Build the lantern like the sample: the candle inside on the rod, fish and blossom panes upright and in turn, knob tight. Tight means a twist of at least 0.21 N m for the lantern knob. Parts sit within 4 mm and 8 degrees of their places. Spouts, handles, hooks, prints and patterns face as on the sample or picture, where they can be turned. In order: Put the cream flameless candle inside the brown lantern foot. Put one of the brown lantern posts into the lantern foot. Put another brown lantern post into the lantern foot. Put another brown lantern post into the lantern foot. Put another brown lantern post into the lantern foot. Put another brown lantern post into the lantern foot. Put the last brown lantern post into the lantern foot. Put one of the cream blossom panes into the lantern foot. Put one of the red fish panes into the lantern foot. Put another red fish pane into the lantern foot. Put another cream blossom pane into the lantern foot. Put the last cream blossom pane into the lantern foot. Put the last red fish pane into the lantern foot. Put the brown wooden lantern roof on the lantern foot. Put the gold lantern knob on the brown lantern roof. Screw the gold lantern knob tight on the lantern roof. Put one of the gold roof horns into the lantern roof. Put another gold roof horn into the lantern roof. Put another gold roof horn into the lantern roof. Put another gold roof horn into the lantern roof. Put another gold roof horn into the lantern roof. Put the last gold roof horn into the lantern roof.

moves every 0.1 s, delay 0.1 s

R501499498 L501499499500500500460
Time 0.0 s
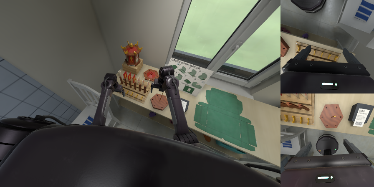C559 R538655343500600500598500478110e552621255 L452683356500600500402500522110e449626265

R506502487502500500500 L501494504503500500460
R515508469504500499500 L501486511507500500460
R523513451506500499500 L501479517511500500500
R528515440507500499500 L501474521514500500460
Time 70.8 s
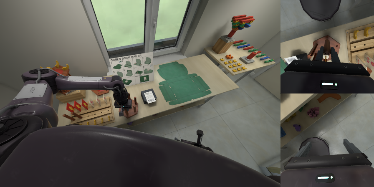C559 R575677263507594533597500478110e551594163 L474673317500600500400500505024e406577307

L500502499
L500504499
L500505499
L500505499
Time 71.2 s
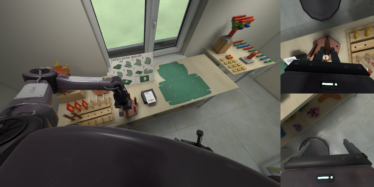C559 R575677263507594533597500478110e551594163 L474674317500600500400500505024e406577308

L500505499
L500506499
L500506499
L500507499
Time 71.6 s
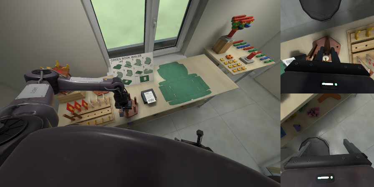C559 R575677264507594533597500478110e551594164 L474677317500600500400500505024e407578308

L500507499
L500508499
L500508499
L500508499
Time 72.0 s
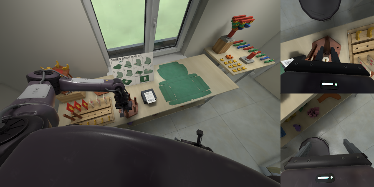C559 R575677264507594533597500478110e551595164 L474679317500600500400500506024e407579308

L499508499
L500500500
L500500499500500500500
hold
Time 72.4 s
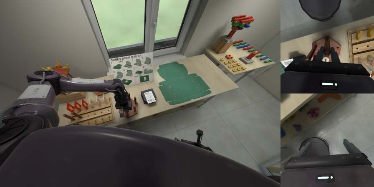C559 R575677264507594533597500478110e551595164 L474679317500600500400500506024e407579308

L500500499
hold
hold
L500500499500500500518
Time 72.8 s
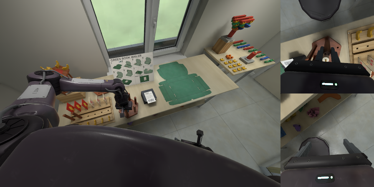C559 R575677263507594533597500478110e551594163 L474679317500600500400500506024e407579308

hold
hold
hold
hold
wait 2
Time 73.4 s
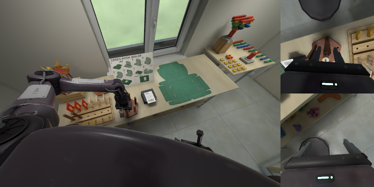C559 R575677263507594533597500478110e551594163 L474679317500600500400500506042e408579308

L500499499
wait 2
L500489500
L500479500
L499477499
L498481498
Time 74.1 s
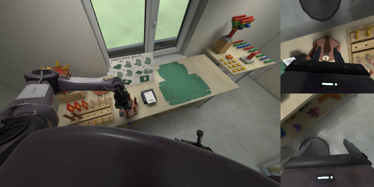C559 R575677263507594533597500478110e551594163 L474675317500600500400500506042e406578308

L490486498500499500500
L478491498500498500500
L463493497500496500500
L451494496500495500500
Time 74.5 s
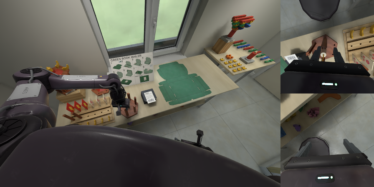C559 R575677263507594533597500478110e551594163 L469668317500600500400500504042e401574305

L444495495500494500500
L442497495500494500500
L440498495500494500500
L441498495500494500500
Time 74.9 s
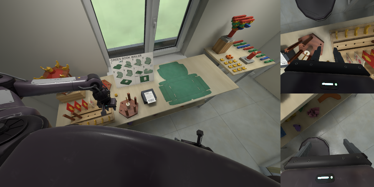C559 R575677263507594533597500478110e551594163 L446666315500600500400500495042e385566289

L441498496501494500500
L440498496501494500500
L441499495500494500500
L441499495500494501500
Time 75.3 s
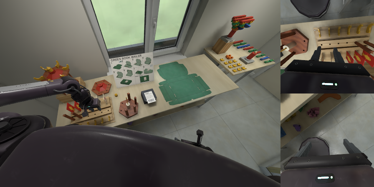C559 R575677264507594533597500478110e551595164 L419666314501600500401501486042e376555270

L441499495500494501500e495487474
L442500495500494500500e497491477
L444502496500494500500
L449503495500494501500
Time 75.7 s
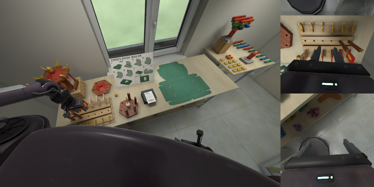C559 R576677264507594533597500478110e552595164 L393666312501600500403501477042e374549258

L461504496500495501500
L475506498500497500500
L488510499
L497513499
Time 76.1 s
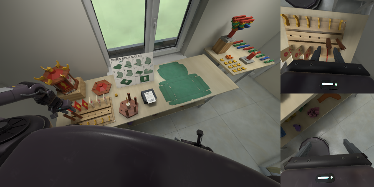C559 R576677264507594533597500478110e552595164 L375668311500600500405500470042e374548257

L501516499
L501517500
L501517499
L501514499
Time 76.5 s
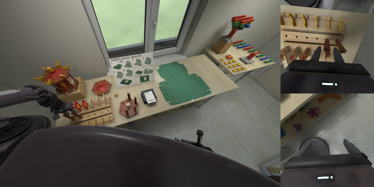C559 R576677264507594533597500478110e552595164 L374676311500600500405500470042e374550261

L501508499
hold
hold
hold
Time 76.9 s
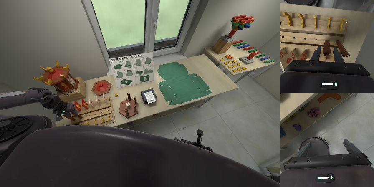C559 R576677264507594533597500478110e552595164 L374680311500600500405500470042e375552263

hold
hold
L501499500
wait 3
L501499499500500500460
L501499499500500500460
L501499499500500500460
hold
L501499499500500500460
